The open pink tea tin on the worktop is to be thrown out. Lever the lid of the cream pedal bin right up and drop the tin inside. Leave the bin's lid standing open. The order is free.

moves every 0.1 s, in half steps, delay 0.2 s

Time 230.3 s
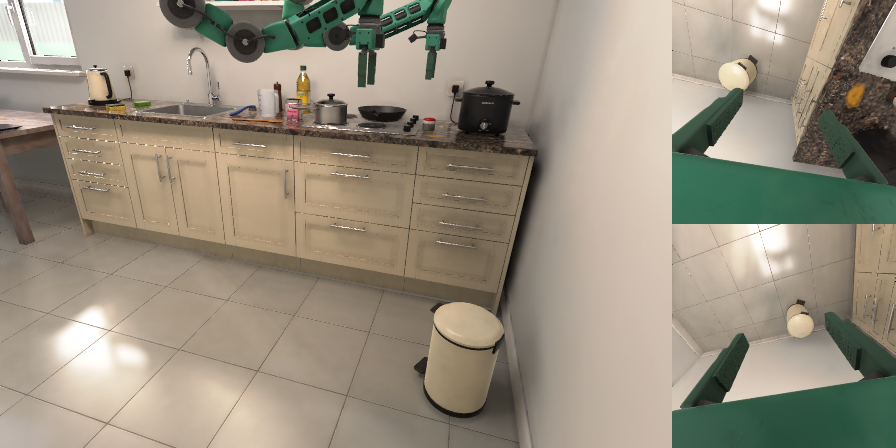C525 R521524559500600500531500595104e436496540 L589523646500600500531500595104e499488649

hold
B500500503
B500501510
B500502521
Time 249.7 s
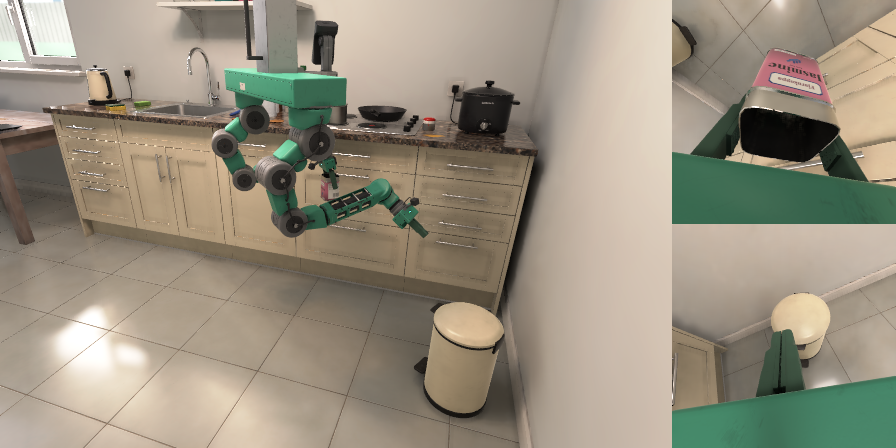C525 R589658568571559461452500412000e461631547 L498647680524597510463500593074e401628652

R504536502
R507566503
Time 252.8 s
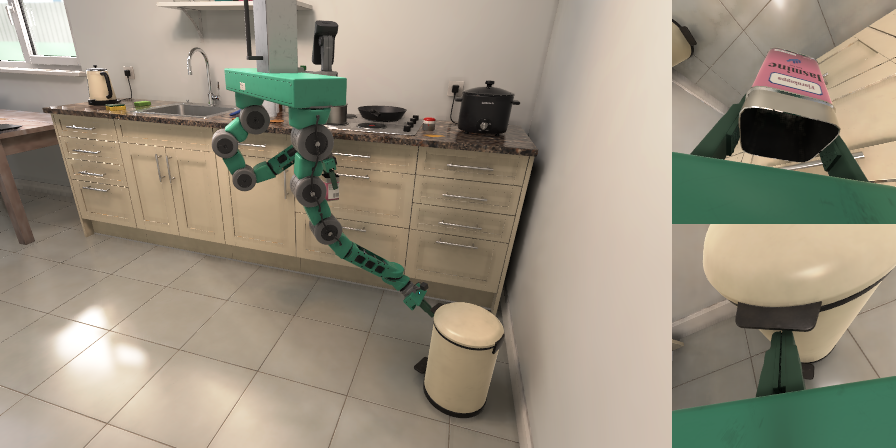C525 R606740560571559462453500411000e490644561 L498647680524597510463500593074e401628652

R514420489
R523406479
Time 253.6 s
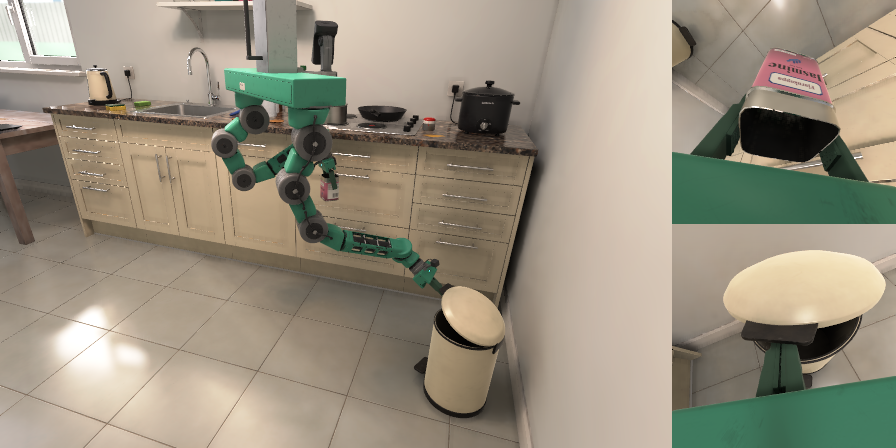C525 R612708553571559462453500412000e480640558 L497647680524597510463500593074e401628652

R559416446
R561424442
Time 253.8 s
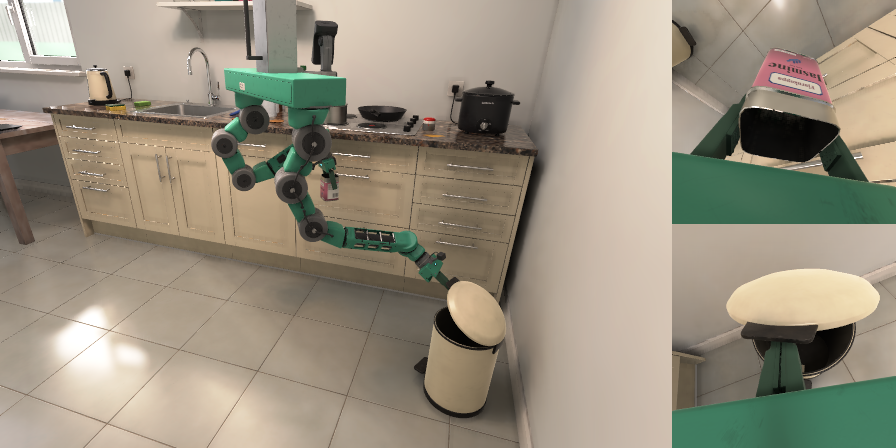C525 R617699549571559462453500412000e482639558 L497647680524597510463500593074e401628652

R563432439
R566440435
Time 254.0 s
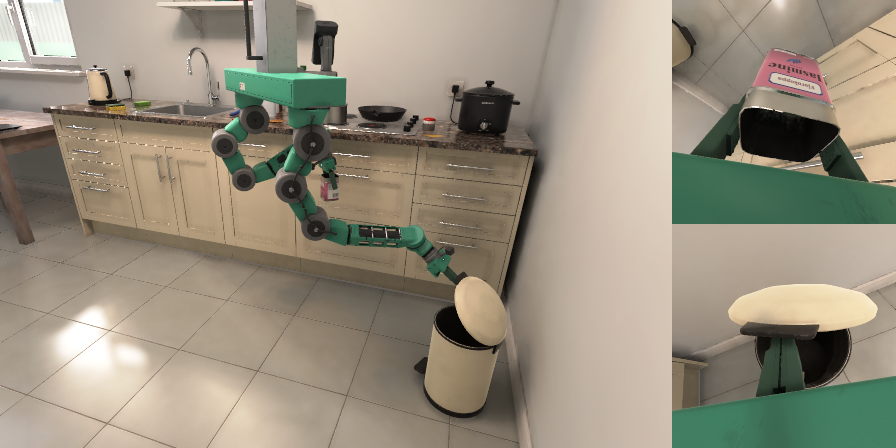C525 R622691543571559462454500411000e485638558 L498647680524597510463500593074e401628652

R568448431
R572456429
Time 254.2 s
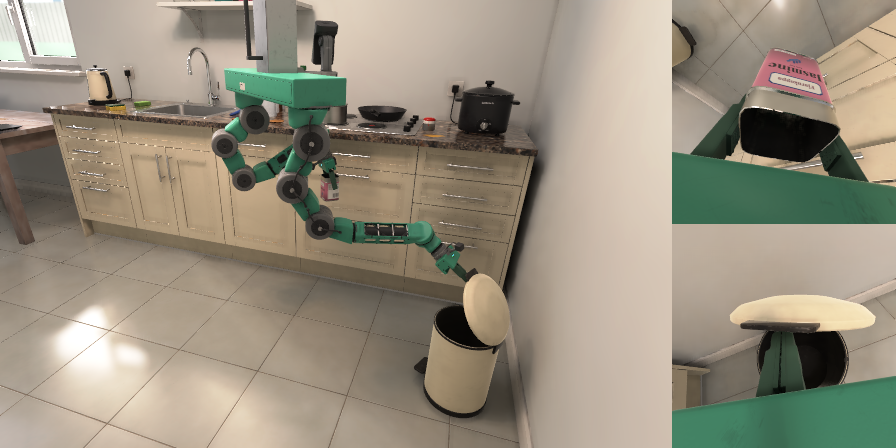C525 R628685537571559462454500411000e491636558 L497647680524597510463500593074e401628652

R573466428
R566476435
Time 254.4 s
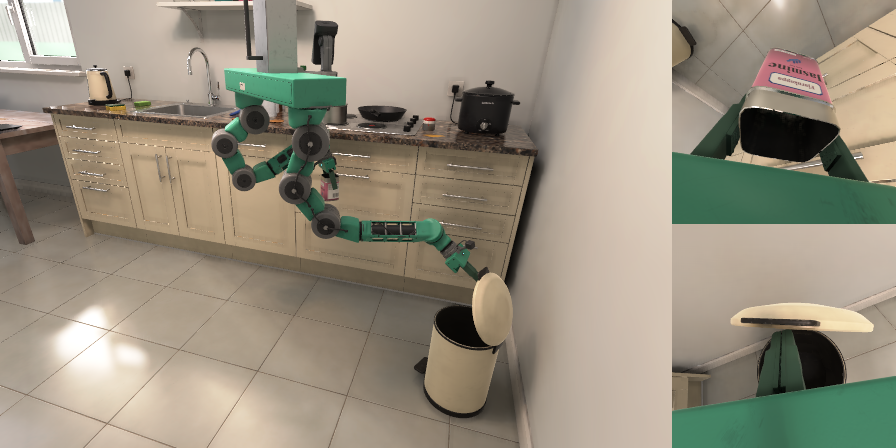C525 R635680531571559462453500411000e497635557 L497647680524597510463500593074e401628652

R558484444
R544492457
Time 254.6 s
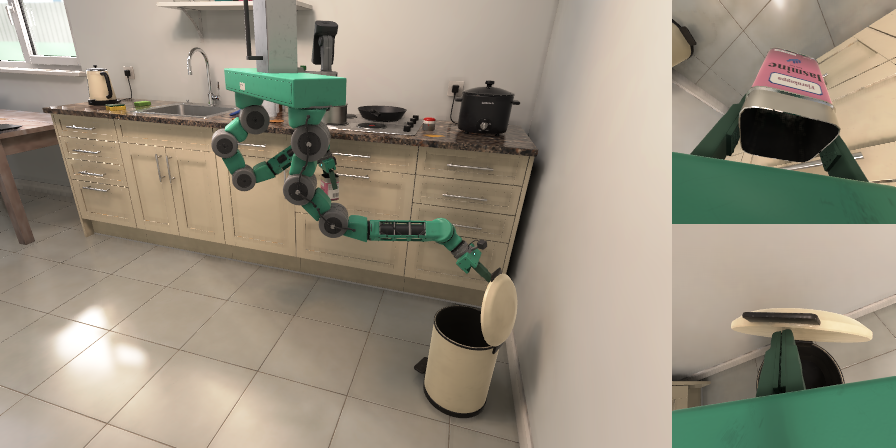C525 R642677524571559462453500411000e504633555 L497647680524597510463500593074e401628652

R533498466
R526500473
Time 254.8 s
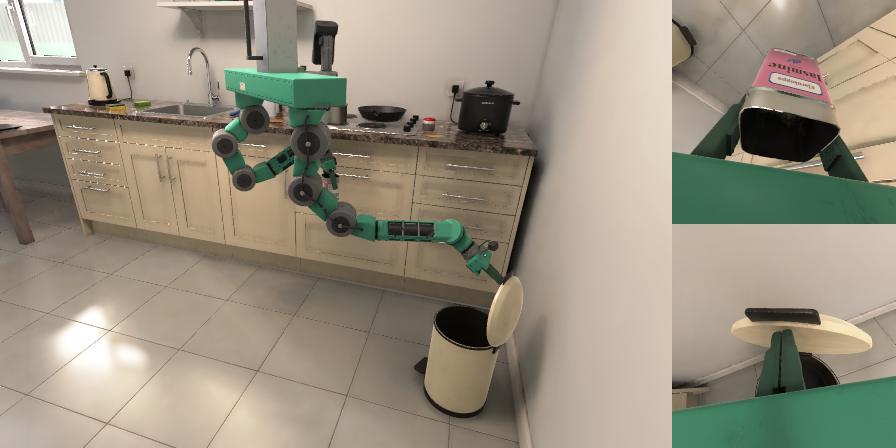C525 R647676518571559462453500412000e510631554 L498647680524597510463500593074e401628652

R523498477
R514500485 L500498500
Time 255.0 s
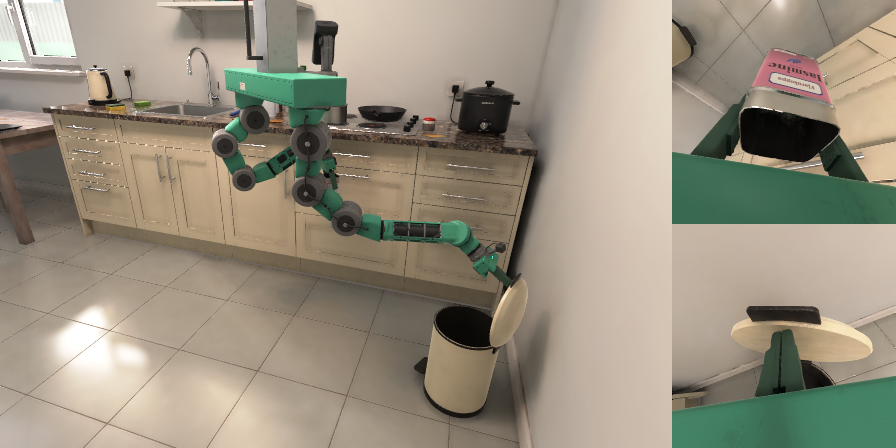C525 R650676515571559462453500411000e513630553 L498647680524597510463500593074e401628652

R504498495
R480498505
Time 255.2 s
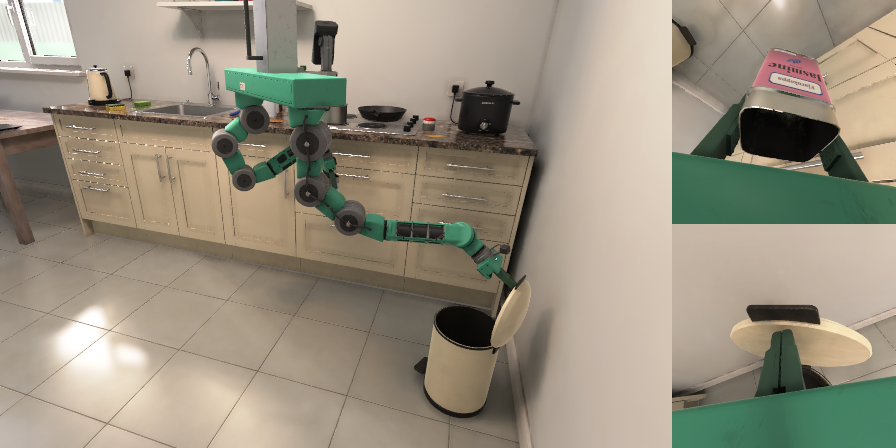C525 R653676513571559462453500412000e515630552 L497647680524597510463500593074e401628652

R458494511500500500540
R433490517500500500540
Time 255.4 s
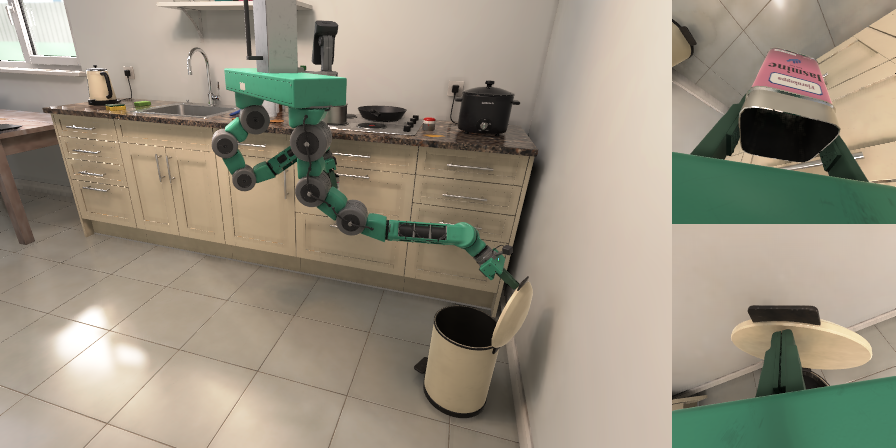C525 R653675513571559462453500412000e514630552 L498647680524597510463500593074e401628652

R416488520500500500540
R406484522500500500540
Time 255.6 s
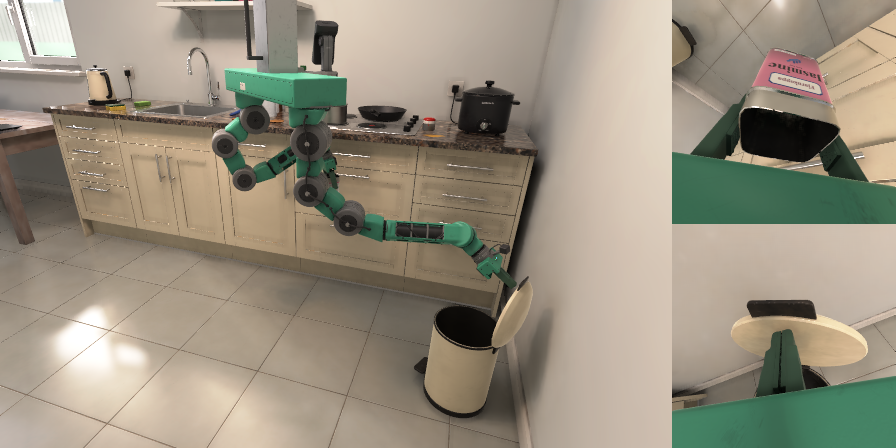C525 R648675514571559462453500411000e507632553 L498647680524597510463500593074e401628652

R400482523500500500540
R398480524500502500540
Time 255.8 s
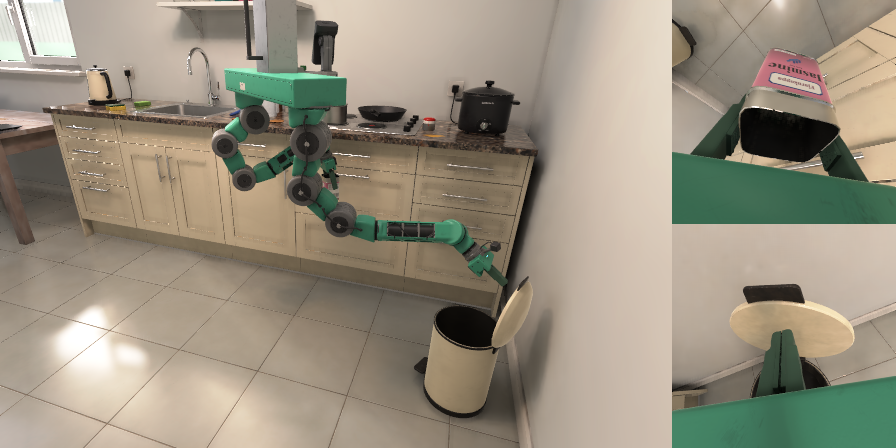C525 R639673516571559462453500411004e498634555 L498647680524597510463500593074e401628652

R399482526500500500540
R399482526500500500540
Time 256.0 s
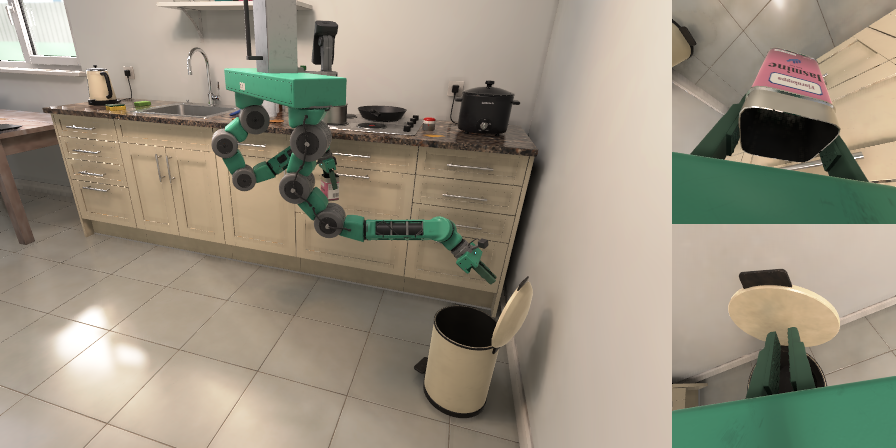C525 R630671518571559462453500411021e488635556 L498647680524597510463500593074e401628652

R398482524500500500540
R404484523500502500540
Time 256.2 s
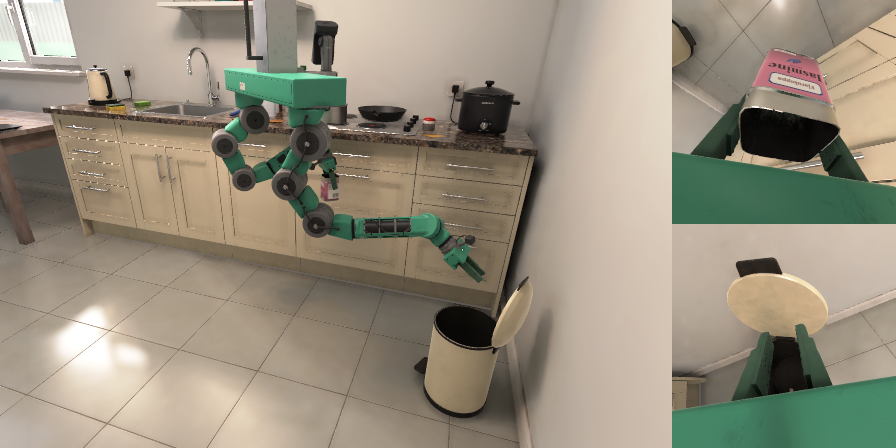C525 R620670521571559462453500412039e478634558 L498647680524597510463500593074e401628652

R415486521500500500540
R433488517500500500540
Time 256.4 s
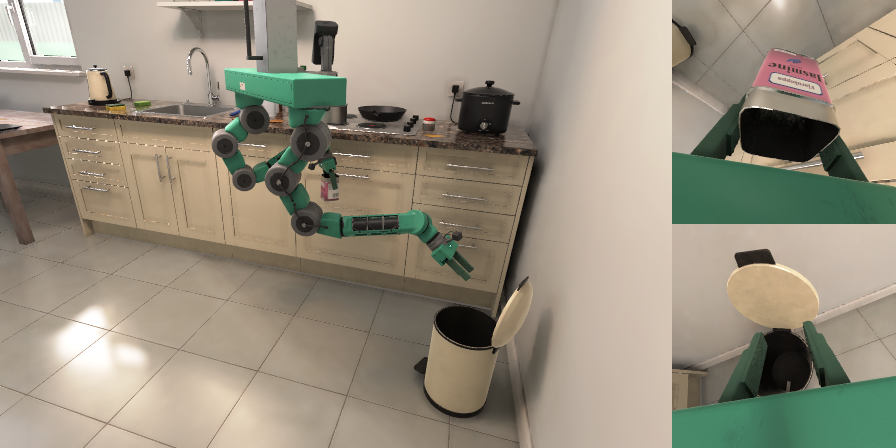C525 R610668523571559462453500412057e469633559 L498647680524597510463500593074e401628652

R451490511500500500533e448478503 Le500502500
R474496507e473488502
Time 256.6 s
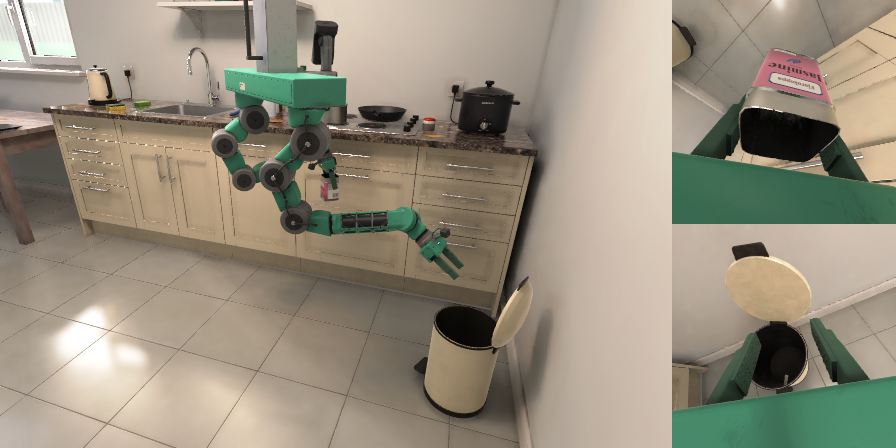C525 R602666525571559462453500412075e461632559 L497647680524597510463500593074e401628652

Re488494500
hold
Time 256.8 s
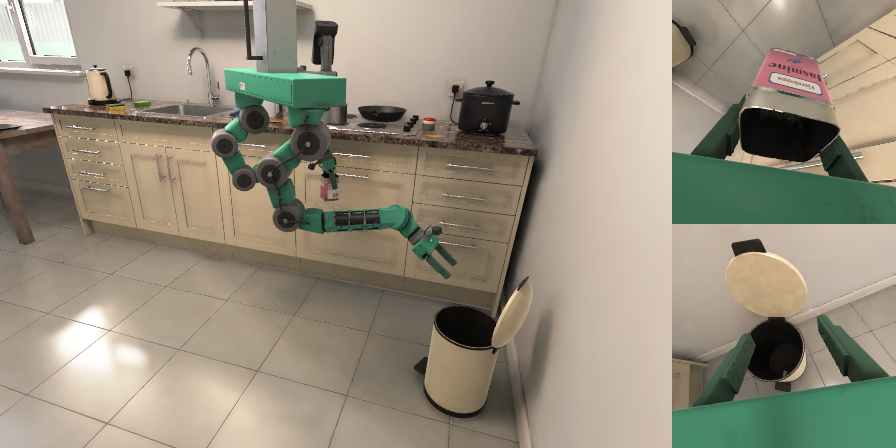C525 R597666526571559462453500412093e458630560 L497647680524597510463500593074e401629652

hold
R500500500
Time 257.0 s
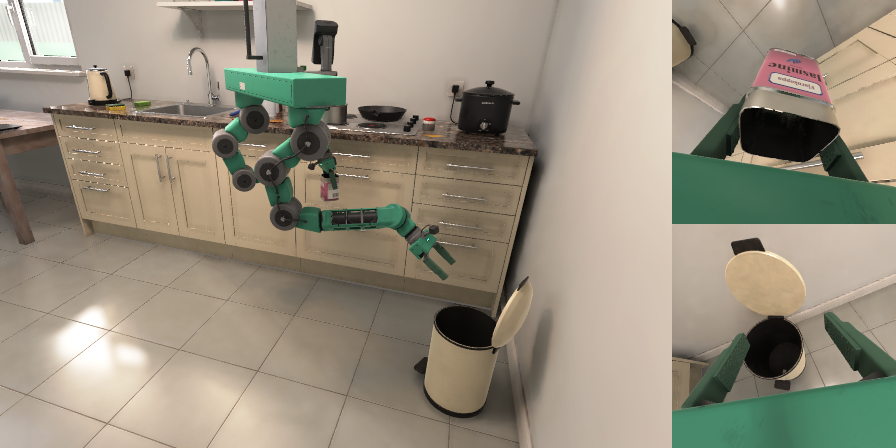C525 R597666526571559462453500412103e458630560 L497647680524597510463500593074e401629652

hold
B500500495
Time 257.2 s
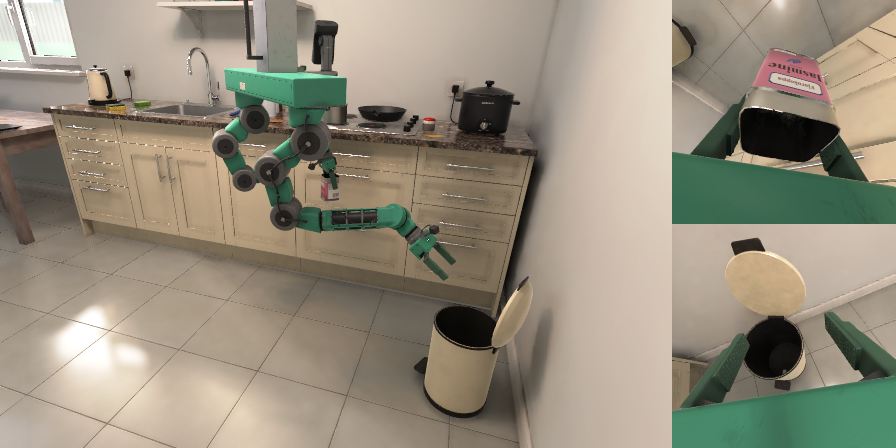C525 R597666526571559462453500412103e458630560 L498647680524597510463500593074e401629652

B500500488
B500500481
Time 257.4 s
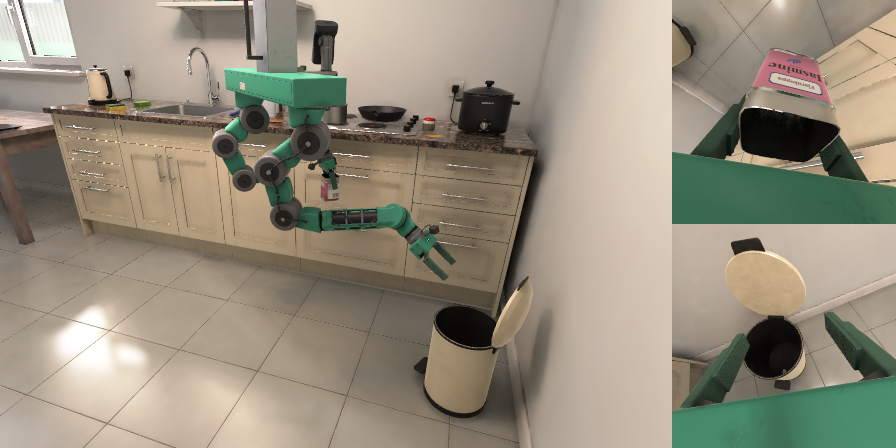C525 R597665526571559462453500412103e458630560 L498647680524597509463500593074e401629653

B500500476
B500500469
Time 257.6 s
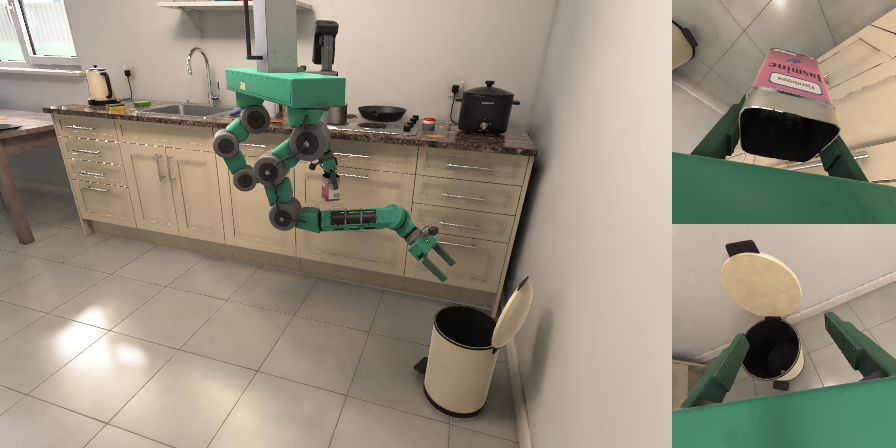C525 R595665522570559460450500413103e456630559 L500647679524597509466500594074e402629654

B500500463
B500500457
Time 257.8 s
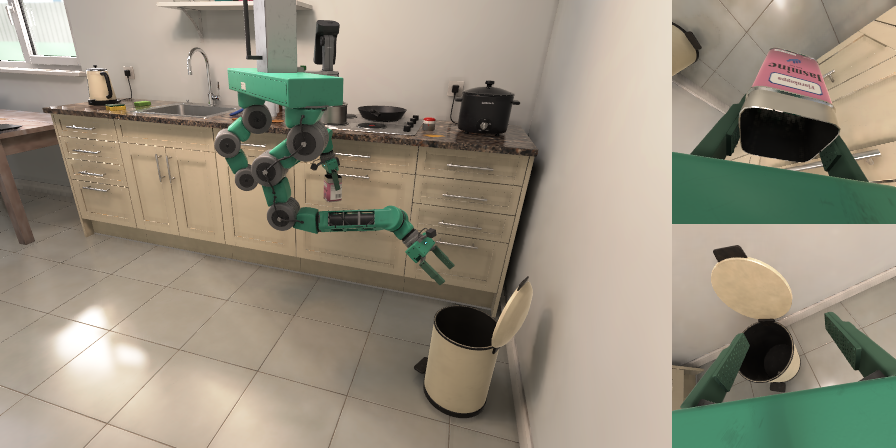C525 R591665516569559457447500415103e454630559 L503647676525597508470500595074e404629656

B500500452
B500500447
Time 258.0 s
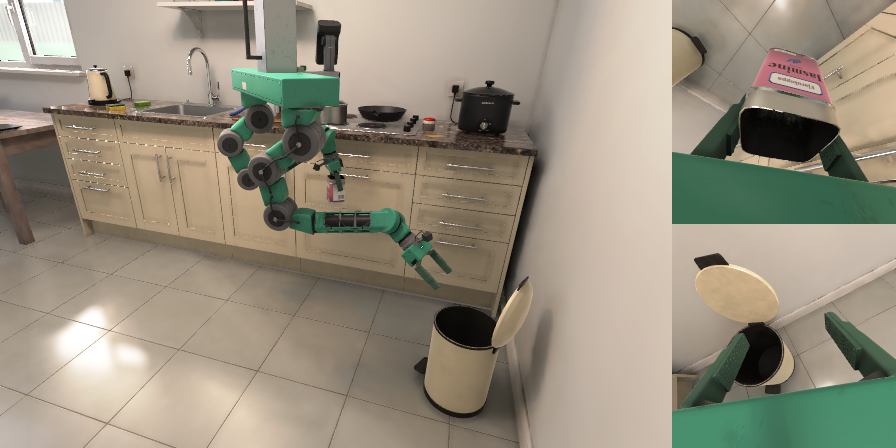C525 R585665507566559453442500419103e451630559 L507647673525597506476500597074e407629658

B500500442
B500500437
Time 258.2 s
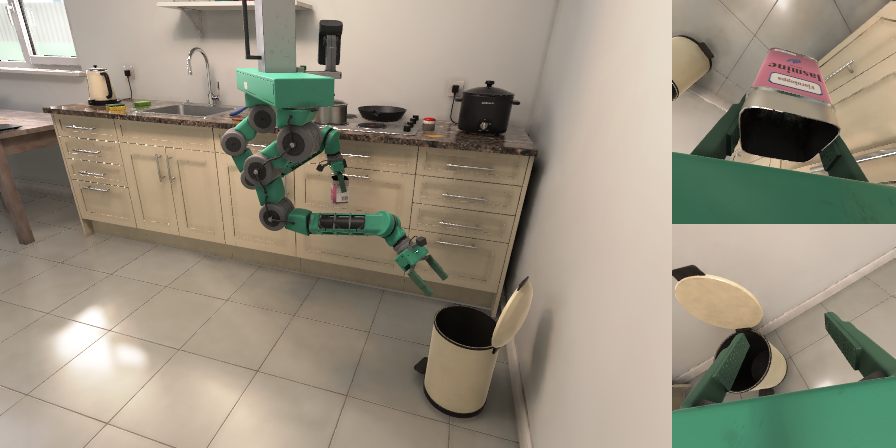C525 R577665497562559448436500423103e448630559 L512647668525597504483500599074e411629661

B500500432
B500500428
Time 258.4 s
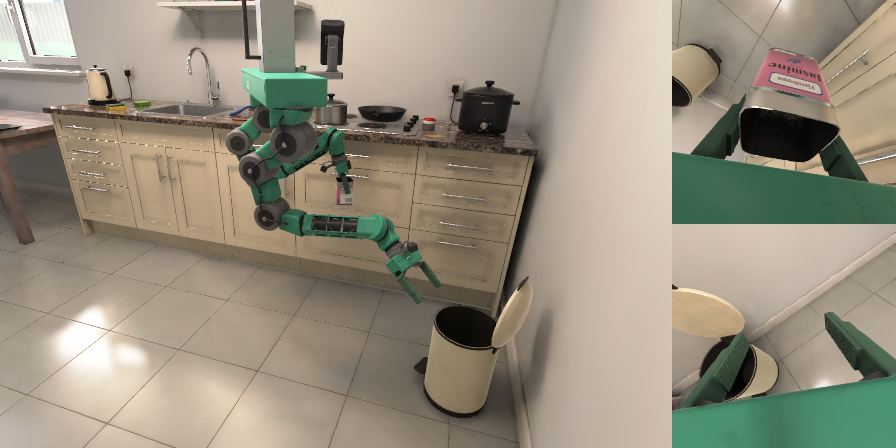C525 R567665486557559443429500429103e443630559 L517647662526597502492500600074e416629664

B500500425
B500500421
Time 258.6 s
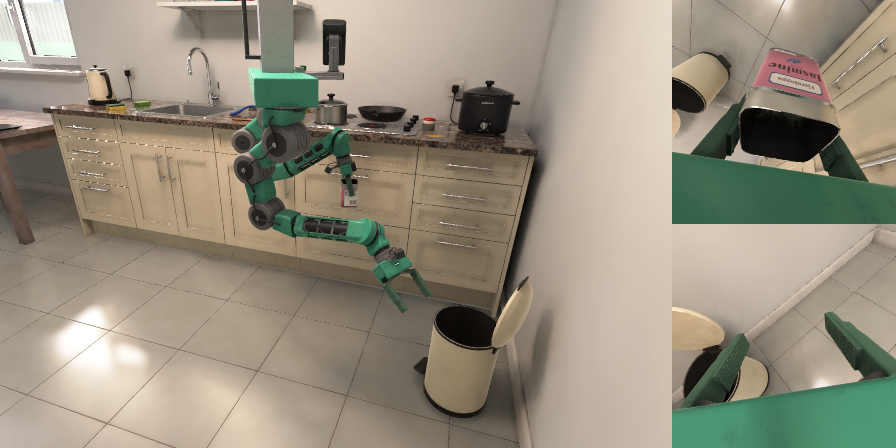C525 R554665474551559437422500437103e438630560 L522647655526597499502500600074e423629667

B500500418
B500500416
